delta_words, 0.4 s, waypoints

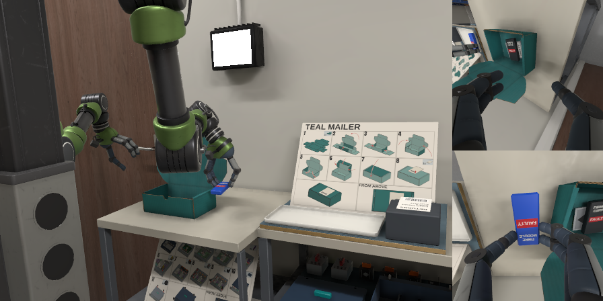R -27 307 1229, 3 100 8, -93 -1 38, 33, tips 0 -25 145, 12 26 146, -12 25 146. L -377 242 1400, 64 76 -10, -64 60 48, 79, tips 0 49 145, 12 -47 147, -12 -48 147. Base. Camera 418, -1 16 99, 100 6 0

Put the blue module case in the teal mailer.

R left 131 down 3 away 89 tipaway 1 ccw 9 tipright 1 close 15t500512497i500490498m500490497 L right 0 open 1t500500500i500500500m500500500 B500500500
